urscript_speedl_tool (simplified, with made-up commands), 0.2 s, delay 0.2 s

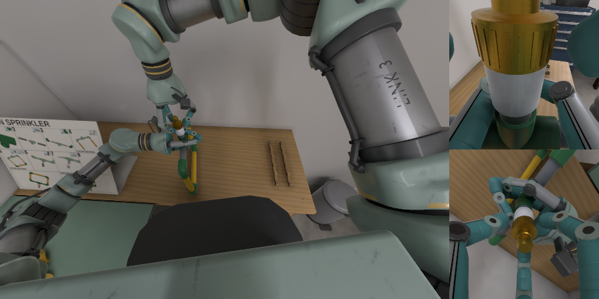R -146 318 343, 0 100 0, -98 0 -22, 40, tips 0 -28 147, 24 14 146, -25 14 146. L -93 398 342, 99 8 12, 15 -54 -83, 1, tips 0 0 145, 10 10 147, 10 -7 138. Base. Head -7 53. Camera 603, 0 80 60, 100 0 0

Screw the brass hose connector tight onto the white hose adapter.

right: speedl(in_tool([0.000, 0.000, 0.000, 0.00, 0.00, 0.00]), a=5)
right: rq_move(205)
right: set_thumb([0.000, 0.013, 0.000])
right: set_index([-0.008, -0.004, 0.000])
right: set_middle([0.008, -0.004, 0.000])
left: speedl(in_tool([0.000, 0.000, 0.000, 0.00, 0.00, 0.00]), a=5)
left: rq_move(255)
left: set_thumb([0.000, 0.000, 0.000])
left: set_index([0.000, 0.000, 0.000])
left: set_middle([0.000, 0.000, 0.000])
set_base([0.000, 0.000, 0.00])
set_head([0.00, 0.00])
